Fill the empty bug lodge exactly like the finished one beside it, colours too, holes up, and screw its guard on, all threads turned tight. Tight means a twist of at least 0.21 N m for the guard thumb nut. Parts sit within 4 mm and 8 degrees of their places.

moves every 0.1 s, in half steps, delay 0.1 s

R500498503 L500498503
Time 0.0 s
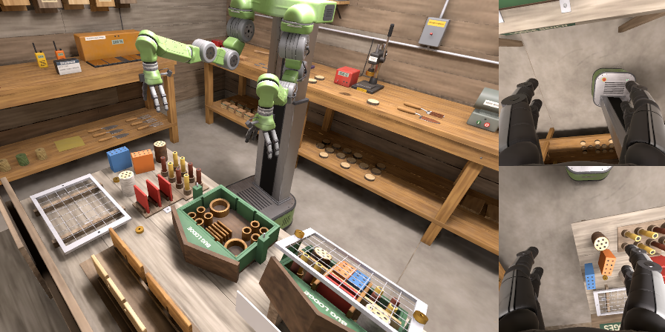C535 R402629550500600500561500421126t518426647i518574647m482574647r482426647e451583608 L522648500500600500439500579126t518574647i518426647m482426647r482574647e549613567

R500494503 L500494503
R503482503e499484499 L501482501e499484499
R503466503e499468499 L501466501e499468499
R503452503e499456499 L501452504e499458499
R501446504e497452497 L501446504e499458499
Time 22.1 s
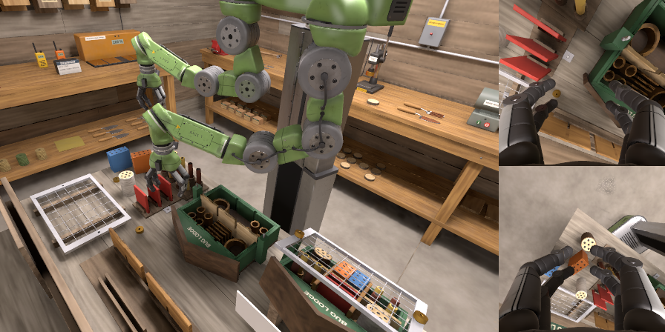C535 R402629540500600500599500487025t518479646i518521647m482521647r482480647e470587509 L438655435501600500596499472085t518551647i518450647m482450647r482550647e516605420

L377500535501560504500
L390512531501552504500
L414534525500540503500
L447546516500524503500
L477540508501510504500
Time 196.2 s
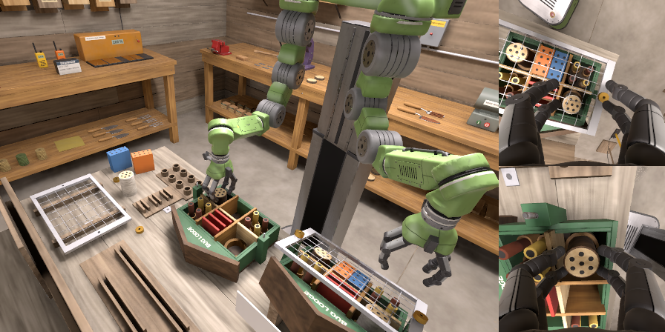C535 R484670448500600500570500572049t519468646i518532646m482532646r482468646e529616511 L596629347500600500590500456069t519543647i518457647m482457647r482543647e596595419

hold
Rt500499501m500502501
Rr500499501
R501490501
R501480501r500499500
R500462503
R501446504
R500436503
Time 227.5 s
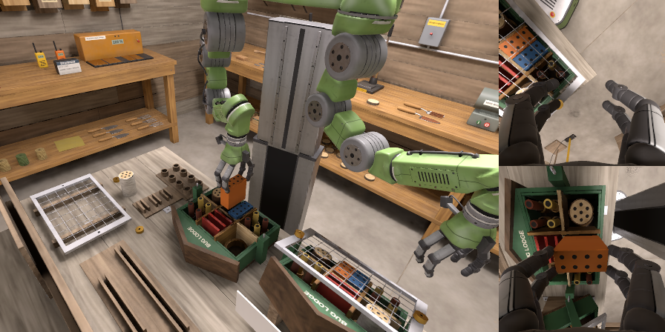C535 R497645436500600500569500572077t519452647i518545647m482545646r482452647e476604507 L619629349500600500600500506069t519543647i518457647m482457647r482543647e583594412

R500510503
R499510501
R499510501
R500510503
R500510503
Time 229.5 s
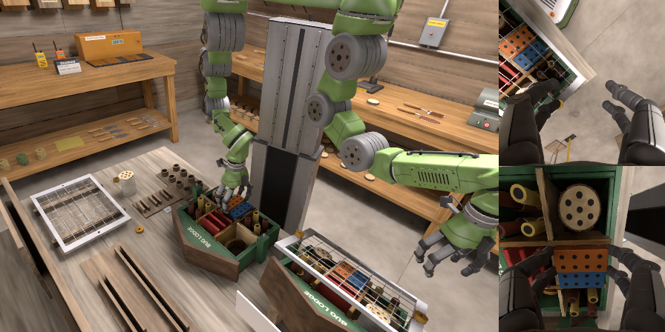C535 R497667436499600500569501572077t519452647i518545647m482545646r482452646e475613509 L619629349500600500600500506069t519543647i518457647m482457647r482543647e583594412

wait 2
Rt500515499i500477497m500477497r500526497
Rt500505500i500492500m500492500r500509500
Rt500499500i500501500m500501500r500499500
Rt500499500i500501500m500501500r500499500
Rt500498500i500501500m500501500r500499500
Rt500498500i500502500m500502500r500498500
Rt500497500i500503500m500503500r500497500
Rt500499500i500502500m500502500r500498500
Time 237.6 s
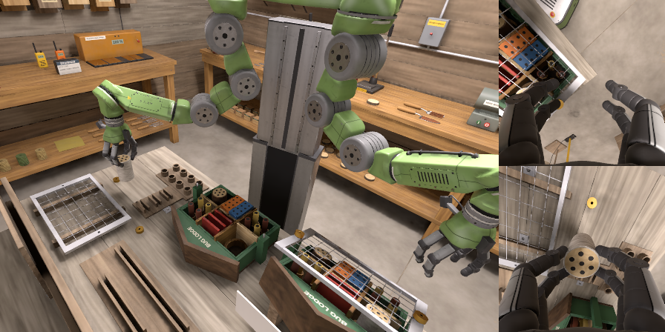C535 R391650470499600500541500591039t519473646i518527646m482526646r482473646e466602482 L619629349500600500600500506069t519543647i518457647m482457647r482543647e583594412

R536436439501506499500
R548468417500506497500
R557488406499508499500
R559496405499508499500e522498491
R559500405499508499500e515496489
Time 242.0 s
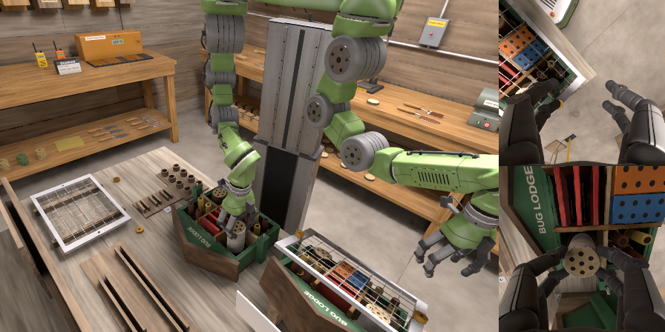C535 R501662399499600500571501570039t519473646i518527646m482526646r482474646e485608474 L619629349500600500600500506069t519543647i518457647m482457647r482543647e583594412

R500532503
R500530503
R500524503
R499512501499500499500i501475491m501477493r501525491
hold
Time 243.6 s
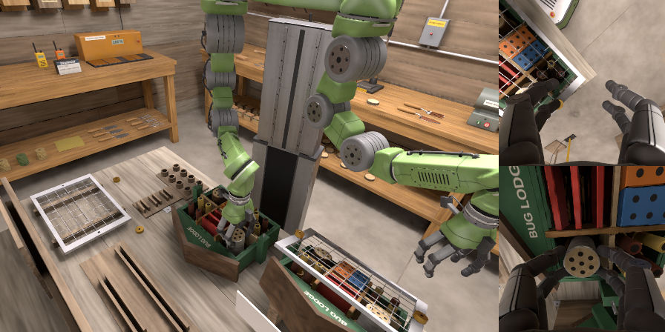C535 R501670399499600499572501569047t519468646i518531646m482530646r482470646e484611475 L619629349500600500600500506069t519543647i518457647m482457647r482543647e583594412

Rt499500500m500503500
Rt499500500i500501500
Rt500499500r500499500
R500496503i500501500
R500486503
R499470501
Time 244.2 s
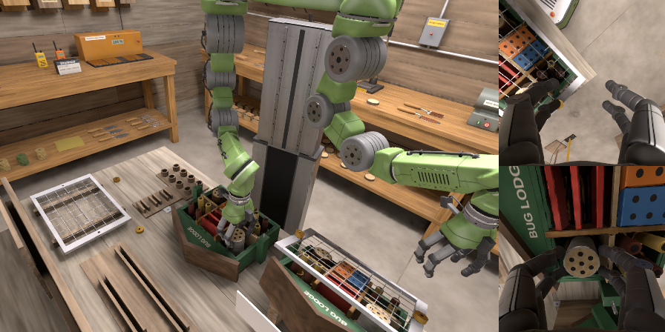C535 R501670399499600499572501569051t519466646i518533646m482533646r482467646e484611475 L619629349500600500600500506069t519543647i518457647m482457647r482543647e583594412

R496442501
R484424504
R443440506
R399470509503498500500t499497500i500504500m500503500r500496500
R375490512t499491500i500509500m500509500r500491500
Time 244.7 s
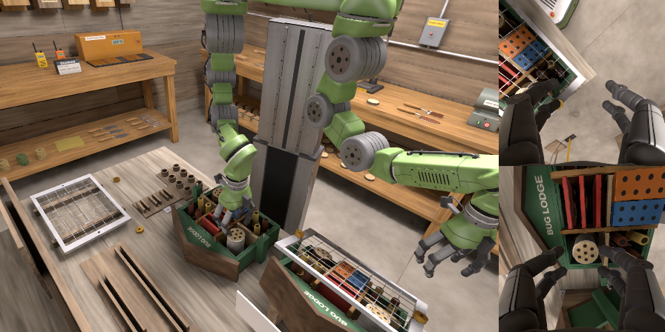C535 R496656400499600499572501570051t519466646i518533646m482534646r482467646e484607475 L619629349500600500600500506069t519543647i518457647m482457647r482543647e583594412

R369498512t500486500i500514500m500514500r500486500
R371500516t500484500i500517500m500517500r500483500
R370500519t500483500i500518500m500518500r500482500e489486500
R373500525500498503500t500483500i500518500m500518500r500482500
R376500531t500485501i500518500m500518500r500482500 L500498503
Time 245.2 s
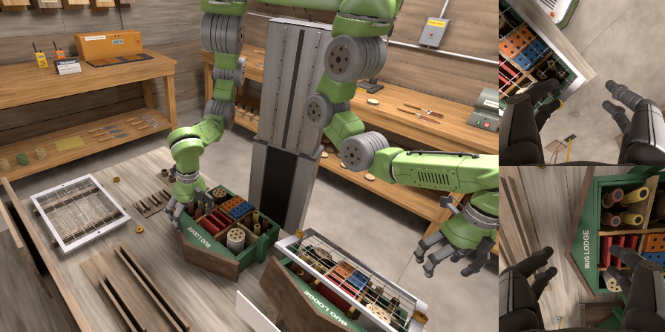C535 R462655403500600500571500570090t518447646i518552647m482552647r482447647e481604477 L619629349500600500600500506069t519543647i518457647m482457647r482543647e583594412

R374502538t500487501i500516500m500516500r500484500
R374500540
R374500543t500495499
R377500546501498501500
R378500548
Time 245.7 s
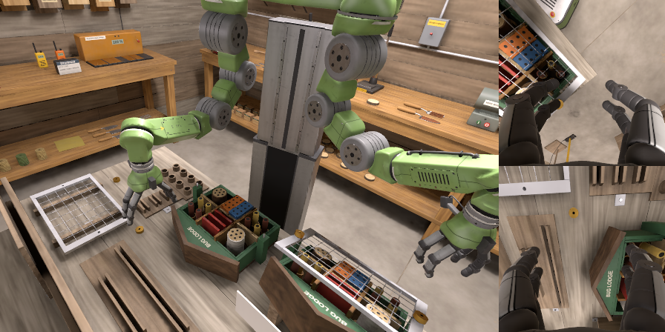C535 R430655412500600500571500571126t518428647i518574647m482574647r482426647e475602474 L619629349500600500600500506069t519543647i518457647m482457647r482543647e583594412

R378500548t500499500
R378500548
R378500545
R378500545499498501500
R377500546
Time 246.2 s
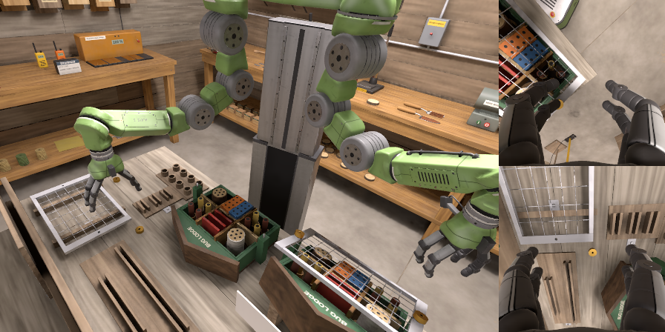C535 R398655423501600500570500571126t518426647i518574647m482574647r482426647e460599468 L619629349500600500600500506069t519543647i518457647m482457647r482543647e583594412

R378498548
R379502546
R385518544501498501500
R398540540
R434566526
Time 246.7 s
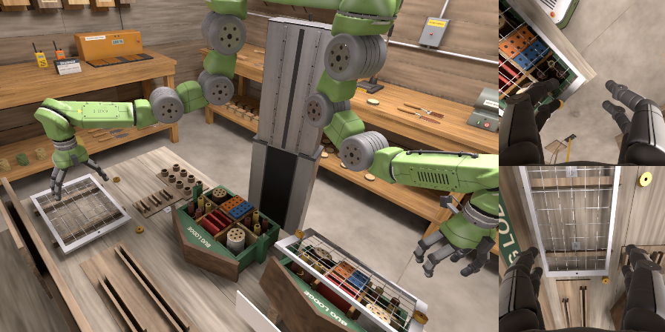C535 R366657435501600500569499572126t518426647i518574647m482574647r482426647e436593465 L619629349500600500600500506069t519543647i518457647m482457647r482543647e583594412

R471580513
R494568505
R501542501
R503518500
hold
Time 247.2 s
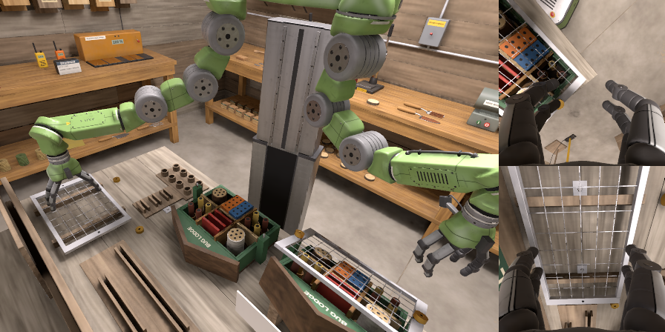C535 R357673438501600500569499573126t518426647i518574647m482574647r482426647e427593464 L618629349500600500600500506069t519543647i518457647m482457647r482543647e583594412

hold
hold
R501500501
hold
hold
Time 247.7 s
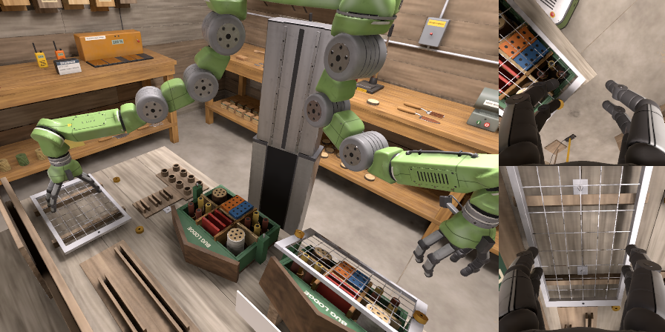C535 R357674438501600500569499573126t518426647i518574647m482574647r482426647e427593464 L618629349500600500600500506069t519543647i518457647m482457647r482543647e583594412

hold
hold
hold
R503498500
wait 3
R503512500
R503528500
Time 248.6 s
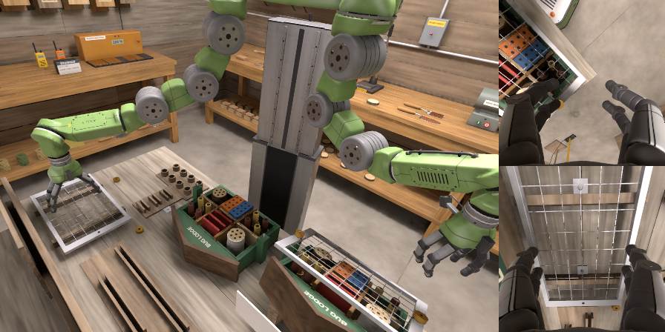C535 R357674438500600500569499573126t518426647i518574647m482574647r482426647e428594464 L618629349500600500600500506069t519543647i518457647m482457647r482543647e583594412

R503544500499500501500
R503552500
R504548502
R503536500
R503520500
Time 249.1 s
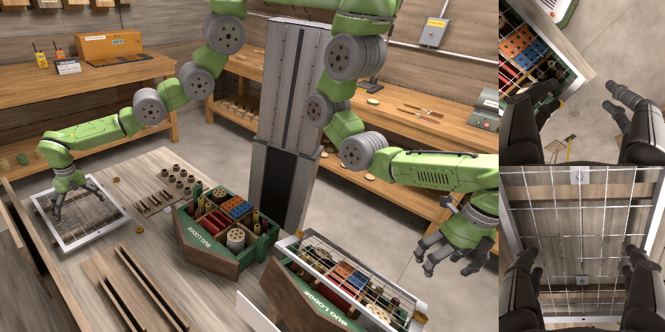C535 R358685438500600500569500573126t518426647i518574647m482574647r482426647e425595463 L618629349500600500600500506069t519543647i518457647m482457647r482543647e583594412

hold
Rr500501500
Rt500506502i500491503m500491503r500509503
Rt500518505i500472507m500473507r500528507
Rt500531506i500454506m500454506r500546506
Rt500534505i500448504m500448504r500552504
Rt500534505
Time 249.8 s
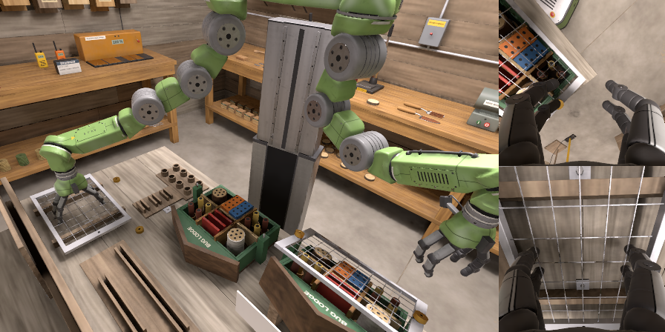C535 R358687438500600500569500573126t518429647i518571647m482571647r482429647e425595463 L619629350500600500600500506069t519543647i518457647m482457647r482543647e583594412

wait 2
R501488501
R501472501
R499448501501502501500
R500432503
R501420501500500500500
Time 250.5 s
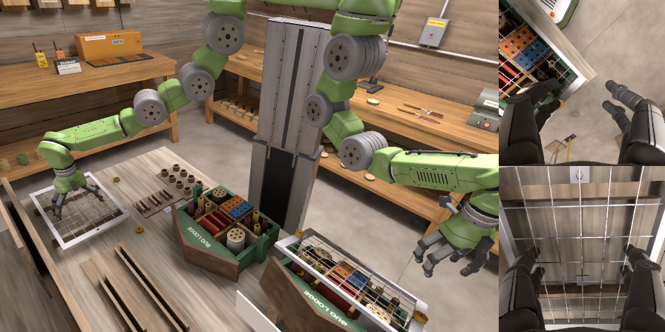C535 R358683438500600500569500572126t518429647i518571647m482571647r482429647e427595464 L618629349500600500600500506069t519543647i518457647m482457647r482543647e583594412

R503414500
R507414499
R517420495
R532430487
R550444481
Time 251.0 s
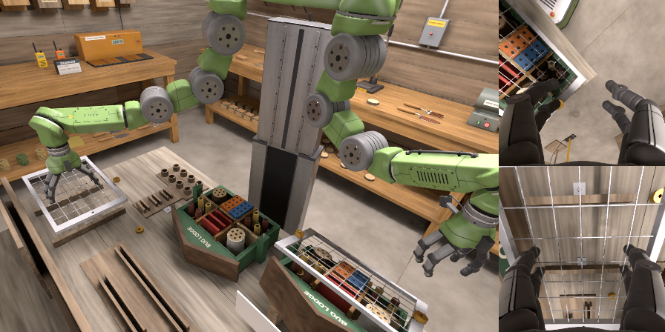C535 R360662437499600500569500572126t518429647i518571647m482571647r482429647e432593465 L618629350500600500600500506069t519543647i518457647m482457647r482543647e583594412

R565466476
R573482473
R576492470
R575494472
R575496472
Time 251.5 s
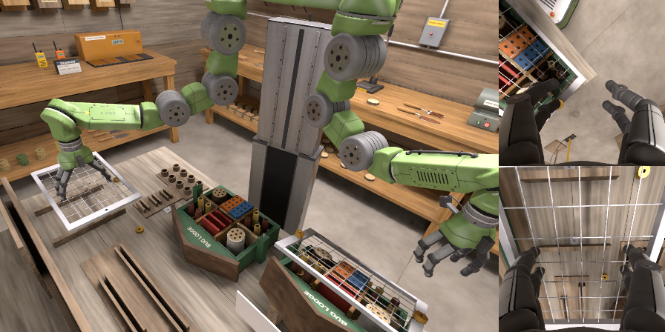C535 R376655431499600500569501572126t518429647i518571647m482571647r482429647e445596466 L619629349500600500600500506069t519543647i518457647m482457647r482543647e583594412

R575498472
R575498472
R576498473
R575498475
R573498473
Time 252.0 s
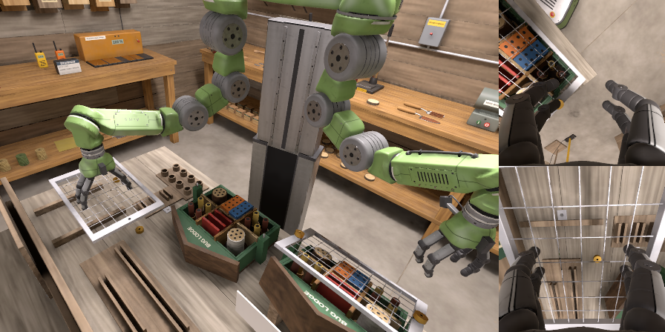C535 R396654423499600500569500572126t518429647i518571647m482571647r482429647e459600467 L618629349500600500600500506069t519543647i518457647m482457647r482543647e583594412

R573496473
R573498473
R573498473
R573496473
R575496475
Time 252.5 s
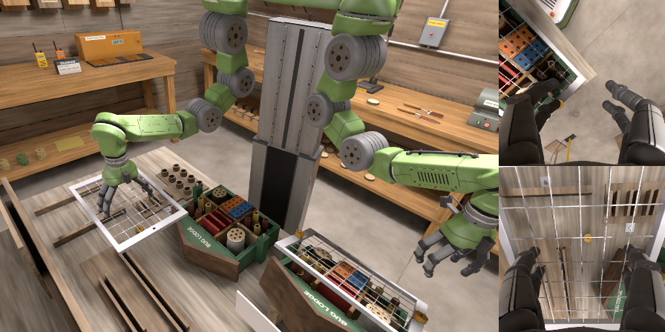C535 R415655415499600500569500572126t518429647i518571647m482571647r482429647e469603470 L619629349500600500600500506069t519543647i518457647m482457647r482543647e583594412

R575498475
R576498476
R574498480
R577496486
R578496493
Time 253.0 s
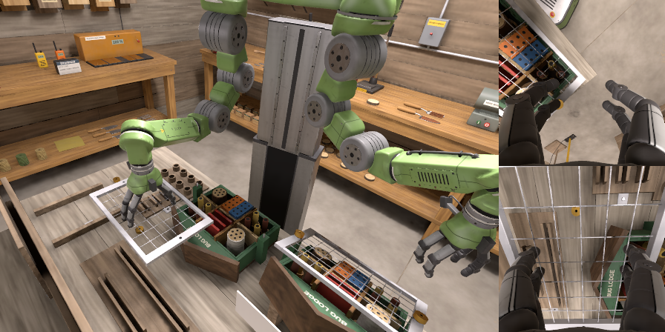C535 R435655408499600500569500572126t518429647i518571647m482571647r482429647e475604473 L619629349500600500600500506069t519543647i518457647m482457647r482543647e583594412

R578496499
R578498504
R577498513
R577498519
R574498524
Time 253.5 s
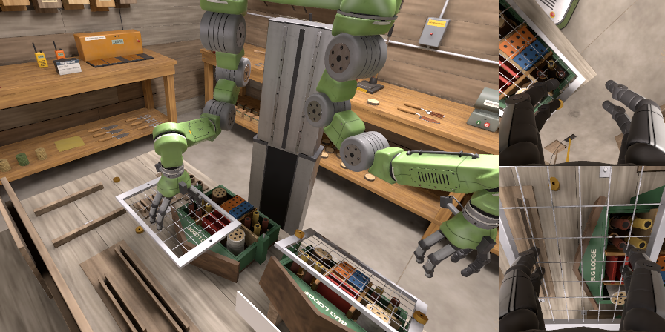C535 R456655408499600500569501572126t518429647i518571647m482571647r482429647e481606480 L619629349500600500600500506069t519543647i518457647m482457647r482543647e583594412

R571498530
R569496534
R571496538
R569498539
R569498539
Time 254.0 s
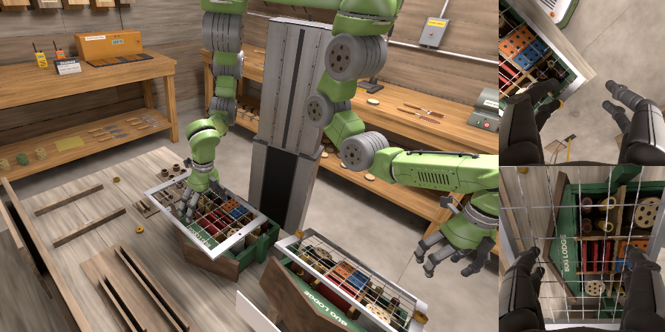C535 R476654415499600500569501572126t518429647i518571647m482571647r482429647e483607490 L619629349500600500600500506069t519543647i518457647m482457647r482543647e583594412

R567502537
R560506532
R540514523
R519520512
R504514504
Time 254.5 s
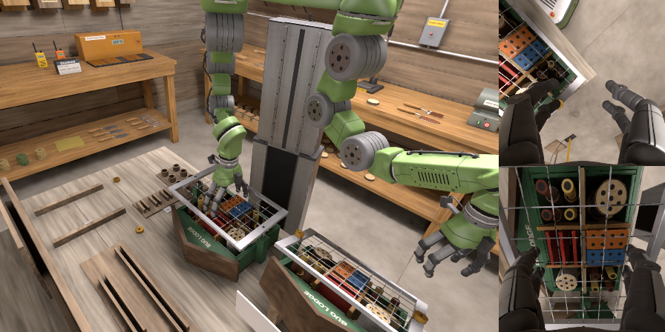C535 R492656423499600500569501572126t518429648i518571647m482571647r482429647e480608498 L619629349500600500600500506069t519543647i518457647m482457647r482543647e583594412

R500504503
hold
hold
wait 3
R497498503
hold
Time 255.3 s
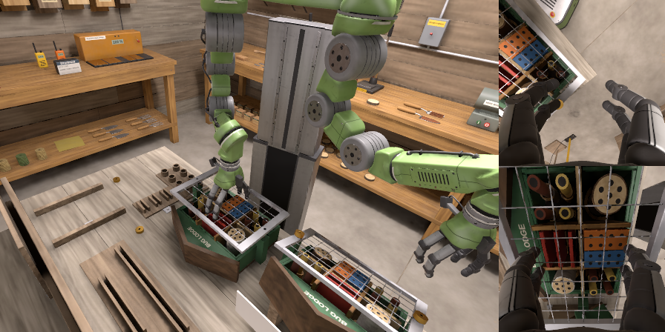C535 R493659424500600500569500572126t518429648i518571647m482571647r482429647e480609498 L619629349500600500600500506069t519543647i518457647m482457647r482543647e583594412

hold
hold
R500502500
R500506500499500501500
R501506501
R500506503
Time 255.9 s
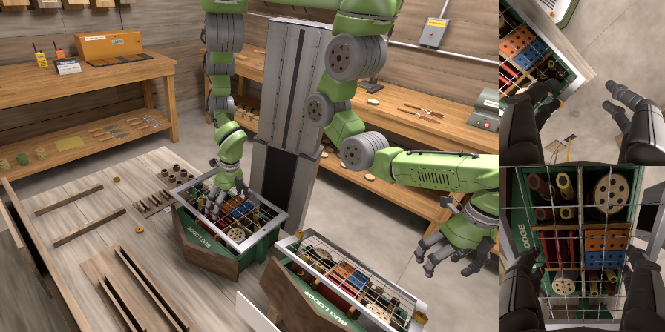C535 R492660423499600500569501572126t518429647i518571647m482571647r482429647e480609498 L619629349500600500600500506069t519543647i518457647m482457647r482543647e583594412

R500506503
R500506503
R500510503
R500512503
R499512501
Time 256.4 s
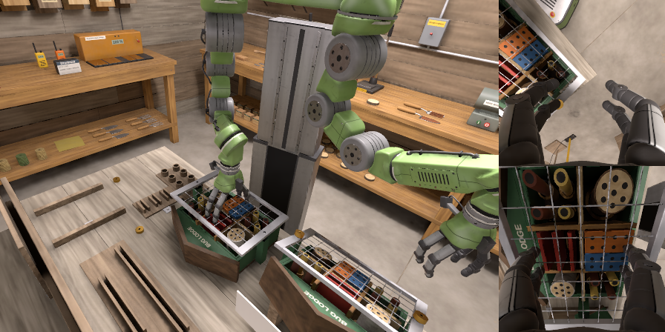C535 R493662423499600500569501572126t518429647i518571647m482571647r482429647e480610499 L619629349500600500600500506069t519543647i518457647m482457647r482543647e583594412

R499512501
hold
R500500503
hold
hold
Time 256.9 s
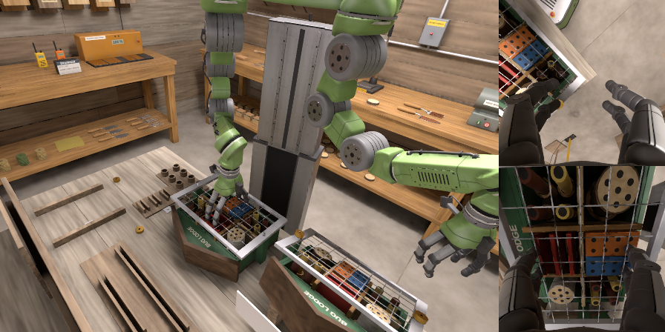C535 R493665423499600500569501572126t518429648i518571647m482571647r482429647e480611499 L619629349500600500600500506069t519543647i518457647m482457647r482543647e583594412

hold
R500500503t500517504i500475505m500475505r500526505
Rt501500500i500500501m500500501r500500501
Rt500499500i500500501m500500501r500500501
Ri500499501m500499501r500501501
R497492503i500497501m500497501
R497482503t500502501
R497466503i500497501m500497501r500503501
R499454501500498500500t500502501m500497501r500503501
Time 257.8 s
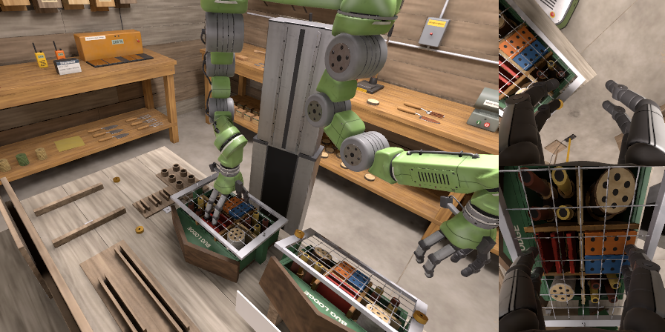C535 R492663423499600500569501572126t518427647i518573647m482573647r482427647e480611499 L619629349500600500600500506069t519543647i518457647m482457647r482543647e583594412

R499450501t500504499i500501499m500501499r500499499
R500456503501500499500t500509499i500502499
R500470503t500509499
Rt500509499
Rt500507500m500501500
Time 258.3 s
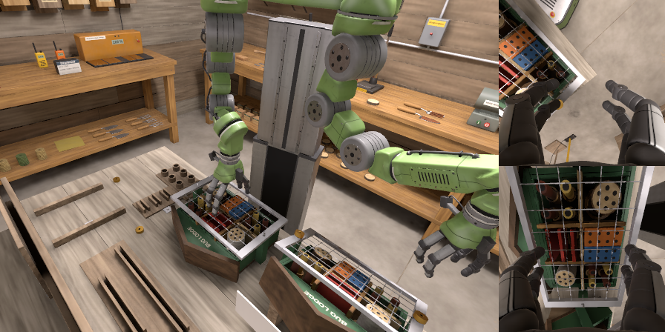C535 R492652423500600500569500573120t518437647i518573647m482573647r482427647e480607498 L619629349500600500600500506069t519543647i518457647m482457647r482543647e583594412

Rt500505500r500499500
Rt500504500
Rt500503500
hold
Rt500502500
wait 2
Rt500501500
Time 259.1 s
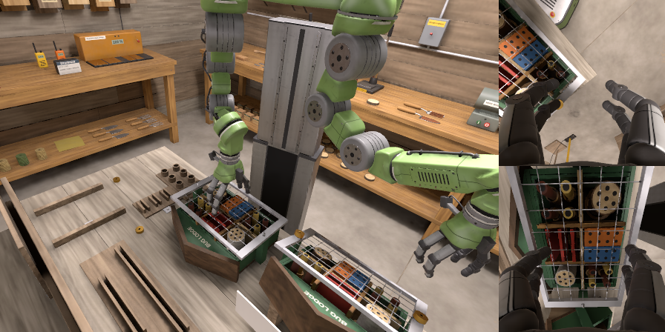C535 R492652423500600500569500573111t518447647i518574647m482574647r482426647e480607497 L619629349500600500600500506069t519543647i518457647m482457647r482543647e583594412

Rt500501500
Rt500501500
Rt500496501i500490503m500489503r500511503
Rt500508502i500471506m500470506r500530506
Rt500495500i500497499m500497499r500504499
Rt500500499i500500497m500500497r500500497
Ri500502496m500502496r500498496
Rt500503499i500495498m500494498r500506498
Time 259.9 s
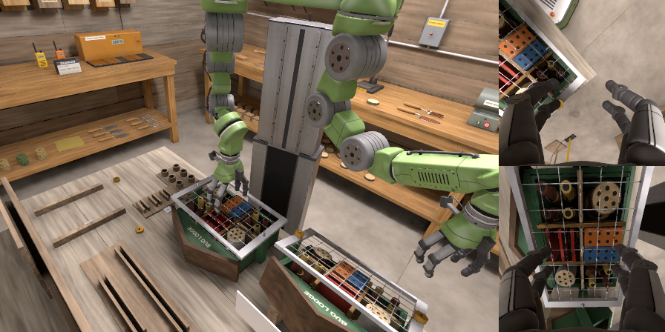C535 R492652423500600500569500573100t518446647i518562649m482561649r482439649e480607497 L619629349500600500600500506069t519543647i518457647m482457647r482543647e583594412

Rt500506500i500491499m500491499r500509499
Rt500508500i500490499m500490499r500510499
Rt500505500i500489500m500489500r500511500
Rt500503500i500488500m500488500r500512500
Rt500503500i500488500m500488500r500512500
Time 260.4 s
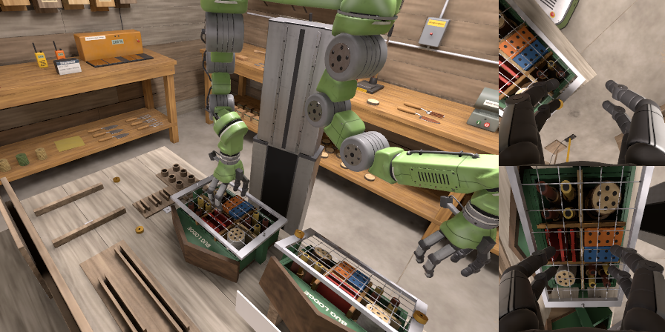C535 R492652423500600500569500573079t518454647i518549647m482549647r482451647e480607497 L619629349500600500600500506069t519543647i518457647m482457647r482543647e583594412

Rt500505500i500488500m500488500r500512500
Rt500506500i500488500m500488500r500512500
Rt500508500i500488500m500488500r500512500
Rt500511500i500488500m500488500r500512500
Rt500512500i500488500m500488500r500512500
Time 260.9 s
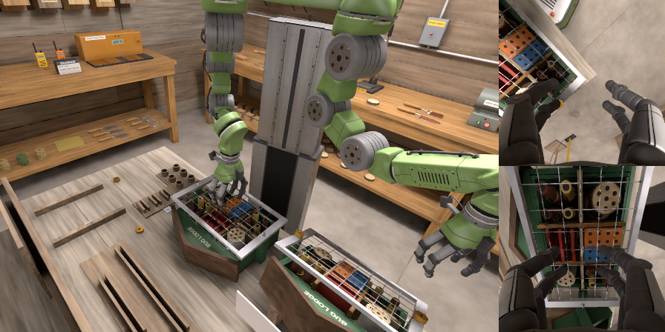C535 R492652423500600500569500573054t518461647i518531647m482531647r482469647e480607497 L619629349500600500600500506069t519543647i518457647m482457647r482543647e583594412

Rt500512500i500495500m500495500r500505500
Rt500512500i500495500m500495500r500505500
Rt500511496i500483494m500483494r500517494
Rt500502500i500498500m500499500r500501500
Rt500500501m500503501r500497501 B498499500
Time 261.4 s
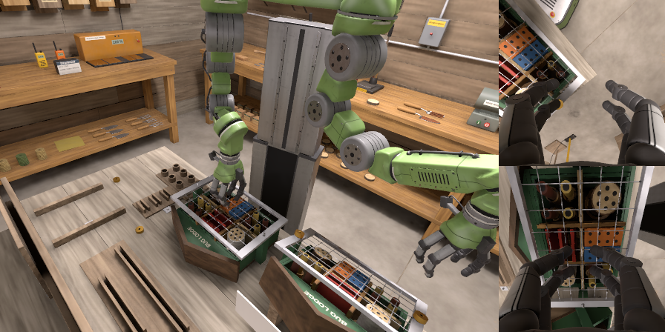C535 R492652423500600500569500573021t518480646i518517646m482517646r482483646e480607497 L619629349500600500600500506069t519543647i518457647m482457647r482543647e583594412

Rm500507502r500493502 B491495500
Rt500501500i500503501 B478488500
B465481501
B455475501
B450472501
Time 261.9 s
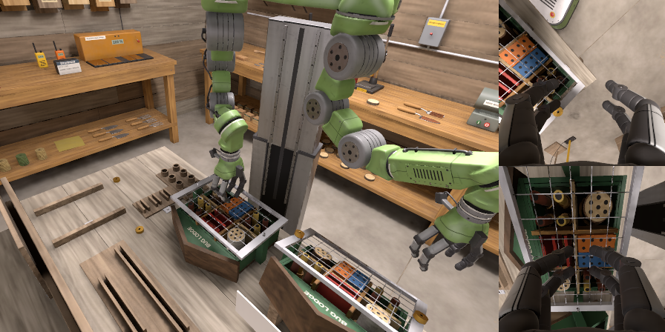C535 R492653431500600501569499573023t518481646i518519647m482519646r482481646e480607507 L619631357500600501600500506069t519543647i518457647m482457647r482543647e583594422

B449472501
B454475501
B463480501
B475486500
B488494500
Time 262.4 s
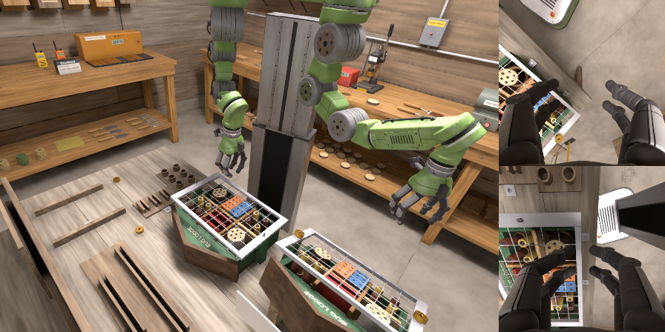C535 R493652463500600499568501573022t518481646i518519647m482519646r482481646e480607535 L619628390500600499600500507069t519543647i518457647m482457647r482543647e583594450

hold
hold
hold
hold
hold
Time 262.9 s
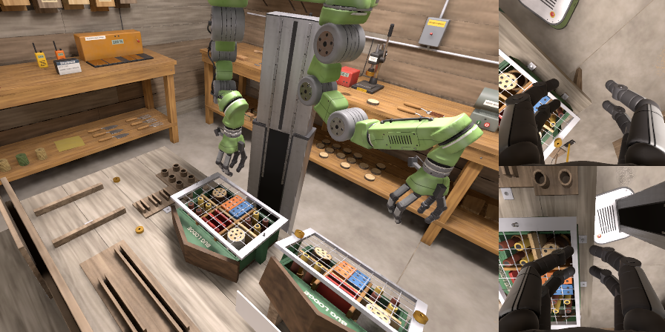C535 R493653463500600501568500573022t518481646i518519647m482519646r482481646e480607538 L620630390500600501600500507069t519543647i518457647m482457647r482543647e584594453

R486498502
R469498487
R445500467
R420500449
R400500440
